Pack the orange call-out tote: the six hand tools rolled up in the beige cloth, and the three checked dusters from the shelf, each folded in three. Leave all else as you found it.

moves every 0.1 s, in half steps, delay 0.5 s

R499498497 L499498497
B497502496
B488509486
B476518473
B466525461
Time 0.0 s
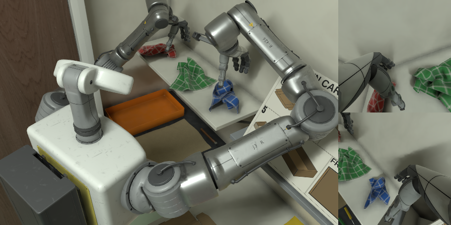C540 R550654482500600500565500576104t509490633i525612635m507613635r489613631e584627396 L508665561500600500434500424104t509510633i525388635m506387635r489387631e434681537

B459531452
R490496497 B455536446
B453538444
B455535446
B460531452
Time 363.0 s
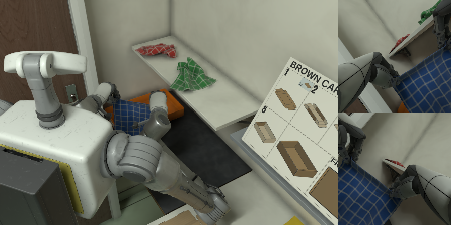C540 R485716523500572570501430572000t517543636i526556636m506554635r489552632e535744415 L441716535522577560474564428000t517457635i525446636m506448636r489449631e361754481

Rt503521493 Lt502481493
Rt503521493 Lt502481493
Rt503521493 Lt502481493
Rt503521493 Lt502481493
Rt503521493 Lt502481493
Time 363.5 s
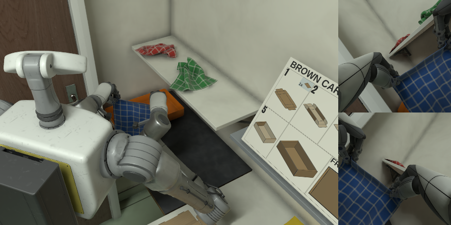C540 R485716523500572570501430572000t517543636i526556636m506554635r489552632e535744415 L441716535522577560474564428000t517457635i525446636m506448636r489449631e361754481

Rt503521493 Lt502481493
Rt503521493 Lt502481493
Rt503521493 Lt502481493
Rt503521493 Lt502481493
Rt503521493 Lt502481493
Rt503521493 Lt502481493
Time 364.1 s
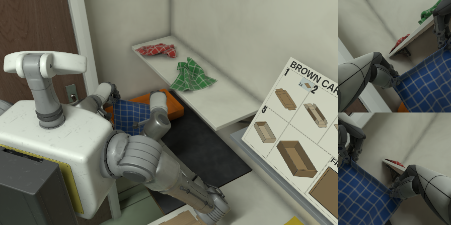C540 R485716523500572570501430572000t517543636i526556636m506554635r489552632e535744415 L441716535522577560474564428000t517457635i525446636m506448636r489449631e361754481

R500502504500496500500t503521493 L499502497500496500500t502481493
R503508511500494500500t503521493 L500506496503494499500t502481493
R506512517503490499500t503521493 L501512494503490499500t502481493
R507514520503488499500t503521493 L500514493503488499500t502481493
R505514522503486499500t503521493 L501516491503488499500t502481493
R504514524503486499500t503521493 L502516492503486499500t502481494
R506514525503486499500t503521493 L501514494503486499500t502481494
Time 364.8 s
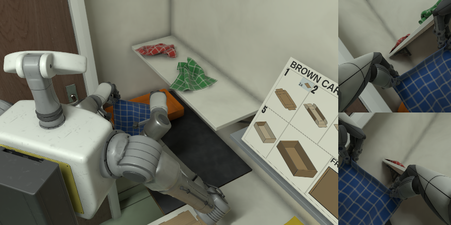C540 R485716524499572570500430572000t517543636i526556636m506554635r489552632e535744415 L441716535521577561475564428000t517457635i525446636m506448636r489449631e361754481

R506510525503486502500t503521493 L502510492502488501500t502482493
R507506523503486502500t503521493 L504508493503488499500t502482493
R507504523504488500500t503521493 L505506496503486499500t502482493
R507504523506488501500t503521493 L505502499503486499500t502482494
R507502523506488501500t503521493 L507502500504486500500t502481494
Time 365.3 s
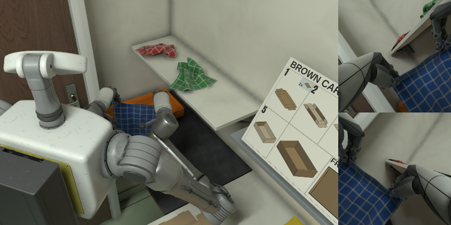C540 R486721530492571570492429570000t517543636i526556636m506554635r489552632e540741413 L441720534515575564483566427000t517457635i525446636m506448636r489449631e364757476

R508502521506490501500t503521493 L508502498504486500500t502482494
R507500520506490501500t503521493 L510502499503488499500t502482493e523498504
R504500516504492500500t503521493 L507500500503490499500t502482493
R503500514503494502500t503521493 L504500500503492499500t502482493
Rt503521493 Lt502482494
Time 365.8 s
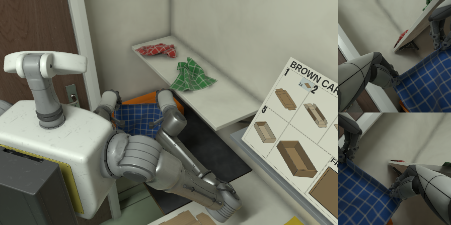C540 R488723536483568571484427566000t517543636i526556636m506554635r489552632e544737414 L443723533507573568492568427000t517457635i525446636m506448636r489449631e370758472

R499498502t503521493 L499498497502498501500t502482494
R498498499t503521493 Lt502481494
Rt503521493 L497498498500500500500t502481494
Rt503521493 Lt502482493
Rt503521493 Lt502482493
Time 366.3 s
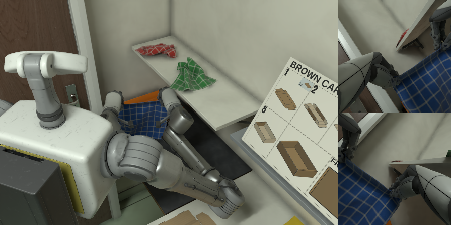C540 R490723542476564573480424561000t517543636i526556636m506554635r489552632e546735416 L445723533500571570500570429000t517457635i525446636m506448635r489449631e376758472

Rt503521493 Lt502482493
Rt503521493e487512499 Lt502482493
Rt503521493e466532498 Lt502482494
Rt503521493e451544496 Lt502482494
Rt503521493e441548497 Lt502481494
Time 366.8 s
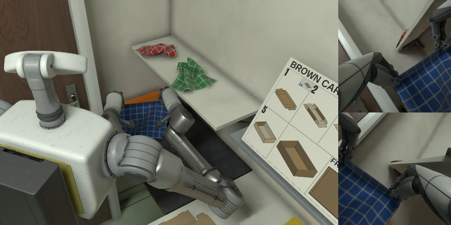C540 R490723542476564573480423561000t517543636i526556636m506554635r489552632e546735416 L445723533499571571500571429000t517457635i525445636m506448636r489449631e376758472

Rt503521493e434548500 Lt502482494
Rt503521493e426548502 Lt502482493
Rt503521493e420546506 Lt502482493
Rt503521493e409544511 Lt502482493
Rt503521493e407538514 Lt502482494
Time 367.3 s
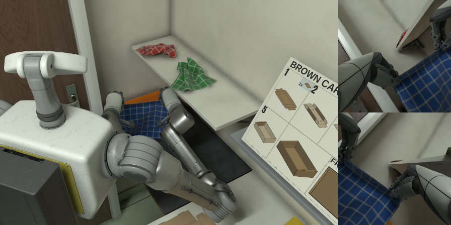C540 R490723542476564573480423561000t517543636i526556636m506554635r489552632e536743415 L445723533499571571500571429000t517457635i525445636m506448636r489449631e376758472

Rt503521493e439522512 Lt502482494
R498498499t503521493 Lt502482494
Rt503521493 Lt502482494
Rt503521493 Lt502482493
Rt503521493 L498498499t502482493
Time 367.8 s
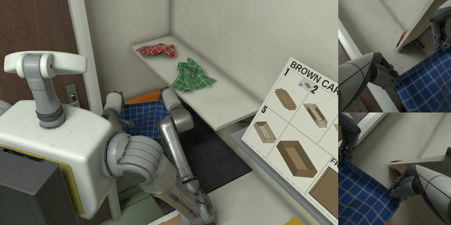C540 R490724542475564573480423561000t517543636i526556636m506554635r489552632e519753416 L445723533499571571500571429000t517457635i525446636m506448635r489449631e376758472

Rt503521493 Lt502482493
Rt503521493 Lt502481494
Rt503521493 Lt502481494
Rt503521493 Lt502481494
Rt503521493 Lt502482493
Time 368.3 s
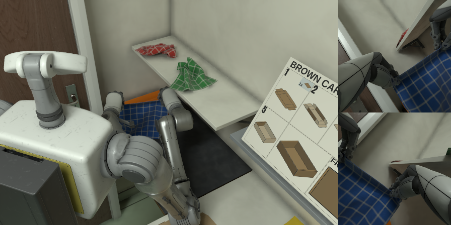C540 R490723542476564573480423561000t517543636i526556636m506554635r489552632e512756417 L445723533499571571500571429000t517457635i525446636m506448636r489449631e376758472

Rt503521493 Lt502482493
R500500504501498498500t503521493 L500500500500498500500t502482493
R503500511501494498500t503521493 L505502503502496501500t502482493
R509502517502492501500t503521493 L510504506503492499500t502482494
R514504520502490501500t503521493 L515506507503490499500t502482494
R514506523502490501500t503521493 L516504508504490500500t502481494
R515504525502490501500t503521493 L518504509504490500500t502481494
R514504527503488499500t503521493e550468521 L517506510503488499500t502482493
R514504527502488501500t503521493e552462522 L517506510503488499500t502482493
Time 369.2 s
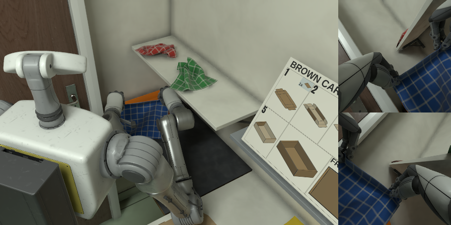C540 R491724544474564572478423560000t517543636i526556636m506554635r489552632e516754418 L447724534497570571503571430000t517457635i525446636m506448635r489449631e378757472

R511504528502488501500t503521493e552460522 L515504509504488500500t502482493
R509504528502490501500t503521493e550456525 L514504508504490500500t502482494
R502504527503490502500t503521493e545458527 L510504506504490500500t502482494
R499502525504492500500t503521493e536462526 L507502504504490500500t502482494
R496500523503492502500t503521493e527468525 L502500504504490500500t502482494e515492514
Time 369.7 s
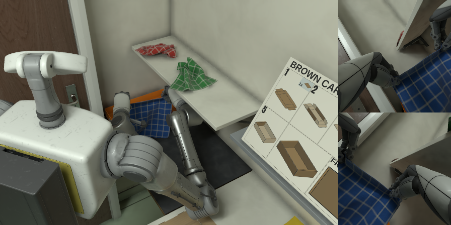C540 R495726552466563570473422556000t517543636i526556636m506554635r489552632e529746423 L452726537489568573510574433000t517457635i525445636m506448635r489449631e386756473

R492496521503494502500t503521493e517474526 L501498503503492502500t502482493
R488496521503496502500t503521493 L494498506503492502500t502482493e505492519
R484494523505496503500t503521493 L491496511504492500500t502482493
R480494525507496504500t503521493 L487494518506492501500t502482494
R481492528509496505500t503521493 L484492523506492501500t502482494
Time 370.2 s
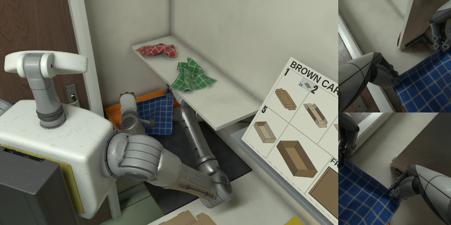C540 R496727559459560569469420551000t517543636i526556636m506554635r489552632e540736429 L455727539481564574516577438000t517457635i525445636m506448635r489449631e391754474

R481492528510496506500t503521493 L480492525505492503500t502482494
R481490528510496506500t503521493 L479490527505492503500t502482494
R478490529510496506500t503521493 L478490529506494501500t502482494
R478488529510498506500t503521493 L480490530506494501500t502482494
R478490529510498506500t503521493 L480490530506496501500t502482494
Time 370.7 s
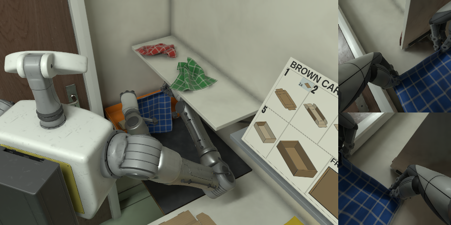C540 R492726565454555570470417547000t517543636i526556636m506554635r489552632e541733434 L453726543475561575519579442000t517457635i525446636m506448635r489449631e392752478

R481490528510498506500t503521493 L479490527506496501500t502482494
R479490527509500505500t503521493 L480490525t502482494
R479490527507500504500t503521493 L482490526503500502500t502482493
R482490526507500504500t503521493 L480488525505500503500t502482493e481490524
R482488526508500507500t503521493 L480488525506500501500t502482494
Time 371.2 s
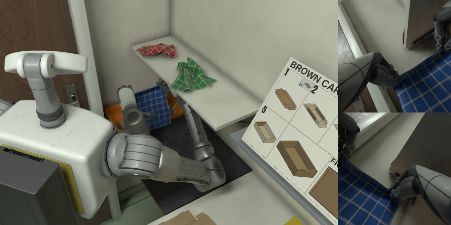C540 R487724574449545573474411537000t517543636i526556636m506554635r489552632e533735442 L448724551469557576521582447000t517457635i525445636m506448635r489449631e391751482

R482488526508500507500t503521493 L480488525506500501500t502482494
R482488526507500504500t503521493 L479488527t502482494
R482488526507502504500t503521493 L482488526503500502500t502482494
R483490525505502503500t503521493 L483490525503500502500t502482494
R485492521503500502500t503521493 L482492522504500500500t502482494
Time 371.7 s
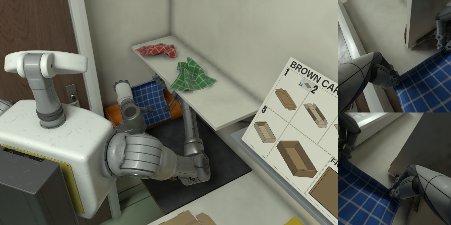C540 R482721583446536576479407529000t517543636i526556636m506554635r489552632e519738452 L443721559467552579520585452000t517457635i525446636m506448635r489449631e386749488

R486492520503500502500t503521493 L484494519t502482494
R487496518t503521493 L487496518502502501500t502482493
R487496518t503521493 L487496518502500501500t502482493
R487496518t503521493 L485496517t502482493
R487496518502500501500t503521493 L485498517502500501500t502482494
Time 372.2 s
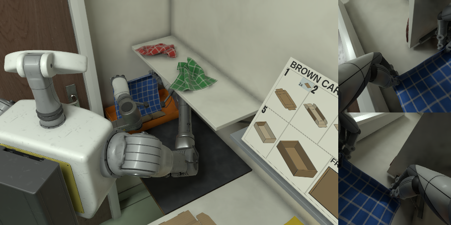C540 R478719589445530578483405525000t517543636i526556636m506554635r489552632e511737458 L439719566466549580519587454000t517457635i525446636m506448635r489449631e383747492

R488496516t503521493 L488498516t502481494
R487498513t503521493 L489498514t502481494
R490496513t503521493 L490498513t502481494
R493494512t503521493 L491498511t502482493
R493496508t503521493 L492496509t502482493
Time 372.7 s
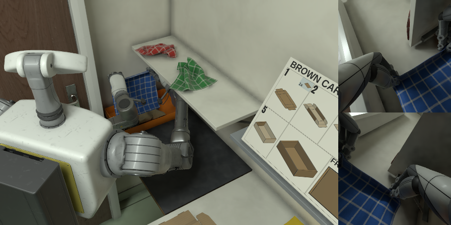C540 R475718595444529578483404523000t517543636i526556636m506554635r489552632e506734464 L436718572466548581518588456000t517457635i525446636m506448635r489449631e380746494

R494498506t503521493 L493496508503500499500t502482493
R496498502t503521493 L493498503t502482494
Rt503521493 Lt502482494e495496509
R499496497t503521493 L499498497t502482494
Rt503521493 Lt502482494
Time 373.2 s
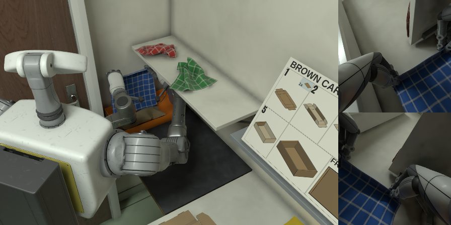C540 R472718599444528578484404523000t517543636i526556636m506554635r489552632e503731469 L433718576466548581518588456000t517457635i525445636m506448635r489449631e377746496

Rt503521493 Lt502482494
Rt503521493 Lt502482494
Rt503521493 Lt502482493
Rt503521493 Lt502482493
Rt503521493 Lt502482494
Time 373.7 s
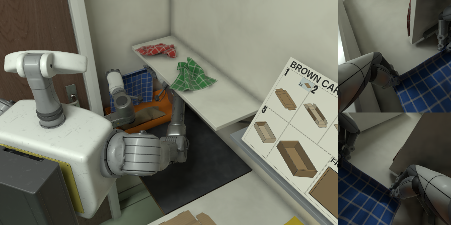C540 R472718600444528578484404523000t517543636i526556636m506554635r489552632e502731470 L432718577466547582518588457000t517457635i525446636m506448635r489449631e376745497

Rt503521493 Lt502481494
Rt503521493 Lt502481494
Rt503521493 Lt502482494
Rt503521493 Lt502482493
Rt503521493 Lt502482493
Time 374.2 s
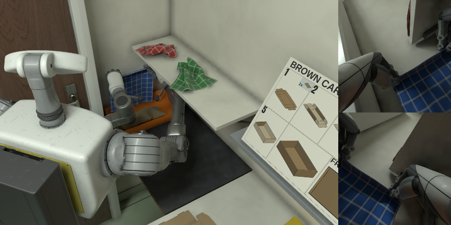C540 R472718600444528578484404523000t517543636i526556636m506554635r489552632e502731470 L432718577466547582518588457000t517457635i525446636m506448635r489449631e376745497

Rt503521493 Lt502482493
Rt503521493 Lt502482494
Rt503521493 Lt502482494
Rt503521493 Lt502481494
Rt503521493 Lt502481494
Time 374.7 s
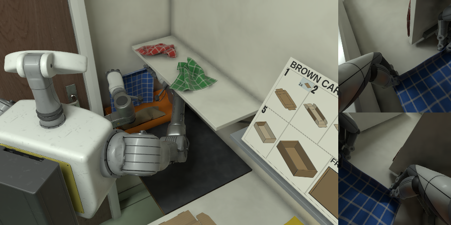C540 R472718600444528578484404523000t517543636i526556636m506554635r489552632e502731470 L432718577466547582518588457000t517457635i525446636m506448635r489449631e376745497

Rt503521493 Lt502482493
Rt503521493 Lt502482493
Rt503521493 Lt502482493
Rt503521493 Lt502482494
Rt503521493 Lt502482494
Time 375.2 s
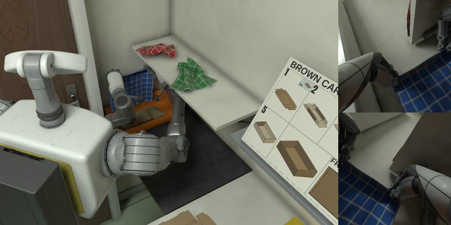C540 R472718600444528578484404523000t517543636i526556636m506554635r489552632e502731470 L432718577466547582518588457000t517457636i525445636m506448636r489449631e376745497

Rt503521493 Lt502482494
Rt503521493 Lt502482494
Rt503521493 Lt502482494
Rt503521493 Lt502482494
Rt503521493 Lt502482494
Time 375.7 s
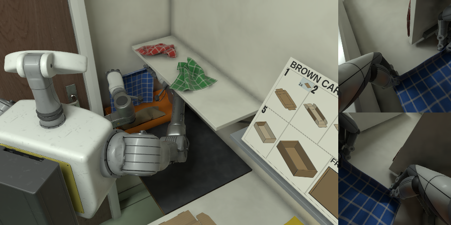C540 R472718600444528578484404523000t517543636i526556636m506554635r489552632e502731470 L432718577466547582518588457000t517457635i525446636m506448635r489449631e376745497

Rt503521493 Lt502482493
R499498497t503521493 Lt502482493
R499502497t503521493 L499502497t502482493
R500504496498500499500t503521493 L500506496t502481494
R500506496t503521493 L500508496497500501500t502481494
R503506495498500496500t503521493 L500508496t502481494
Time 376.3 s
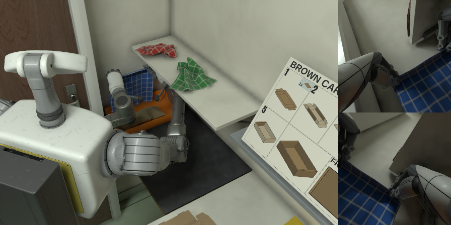C540 R472718600444528578484404523000t517543636i526556636m506554635r489552632e502731470 L432718577466547582518588457000t517457636i525446636m506448635r489449631e376745497

R501508494t503521493 L500508496498500499500t502482493
R501506494497500498500t503521493 L501506494t502482493
R503504490497500498500t503521493e514498497 L503504490498500499500t502482493
R507502488497500498500t503521493e517500494 L504504489497500498500t502482494
R509502485497502498500t503521493e517502491 L507504485497500498500t502482494
